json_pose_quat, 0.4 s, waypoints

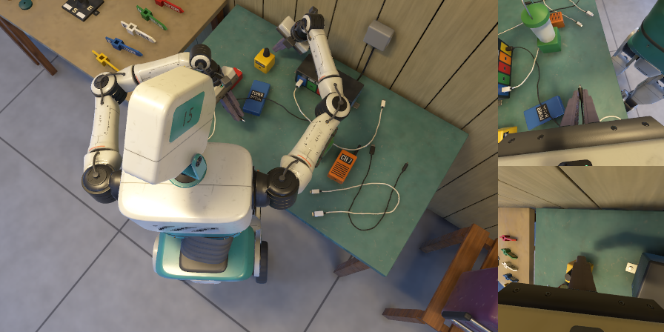R 682 -231 851, 28 42 -87, -48 -72 -50, 0. L 363 -100 907, -27 -39 -88, -82 57 0, 10. Base. Camera -240 -193 2095, 33 4 -94, 4 -100 -3
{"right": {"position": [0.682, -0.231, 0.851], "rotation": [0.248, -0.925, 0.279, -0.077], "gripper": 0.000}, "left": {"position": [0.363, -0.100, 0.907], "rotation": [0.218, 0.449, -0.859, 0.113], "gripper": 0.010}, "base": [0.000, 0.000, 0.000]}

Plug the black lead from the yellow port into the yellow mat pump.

{"right": {"rotation": [0.247, -0.925, 0.279, -0.076]}, "left": {"position": [0.435, -0.116, 0.912], "rotation": [0.186, 0.632, -0.734, 0.162], "gripper": 0.000}}
